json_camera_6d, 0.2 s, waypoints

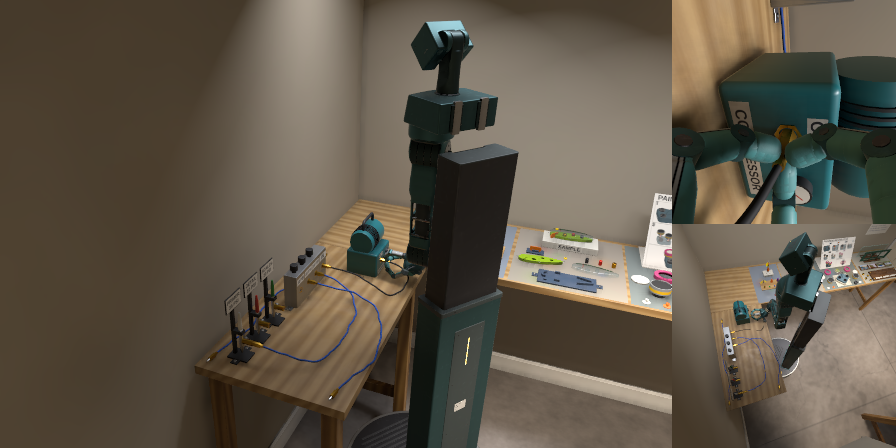R 188 142 2107, -86 -1 51, 10 -98 15, 7, tips 0 -12 137, 9 5 132, -12 7 137. Base. Camera 1930, 1 -90 -43
{"arm": {"position": [0.188, 0.142, 2.107], "rotation": [-0.504, -0.184, -0.844, 0.103, -0.983, 0.152], "gripper": 0.007, "thumb": [0.000, -0.012, 0.137], "index": [0.009, 0.005, 0.132], "middle": [-0.012, 0.007, 0.137]}, "base": [0.000, 0.000, 0.000]}

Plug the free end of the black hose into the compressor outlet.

{"arm": {"position": [0.186, 0.141, 2.108], "rotation": [-0.497, -0.180, -0.849, 0.101, -0.984, 0.149], "gripper": 0.019, "thumb": [0.000, 0.013, 0.115], "index": [-0.018, -0.011, 0.106], "middle": [0.017, -0.010, 0.103]}, "base": [0.000, 0.000, 0.001]}
